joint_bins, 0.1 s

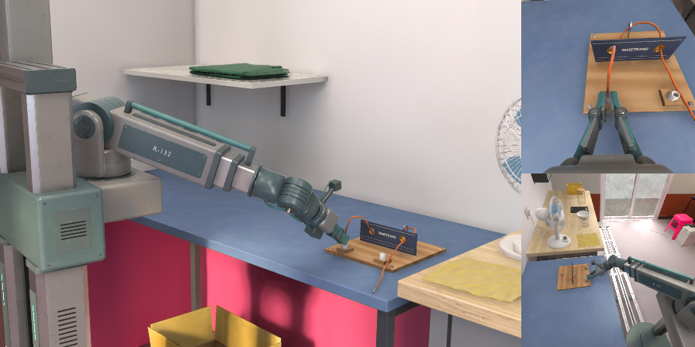R joints 46 71 22 27 55 -52 -83, 556 -321 48, 77 12 -63, 16 -99 0, 5. Torso joints 703. Base. Camera -646 -1676 622, 56 80 -22, 82 -57 0

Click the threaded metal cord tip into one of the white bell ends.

128 129 128 128 127 128 129 0 128 128 128 128
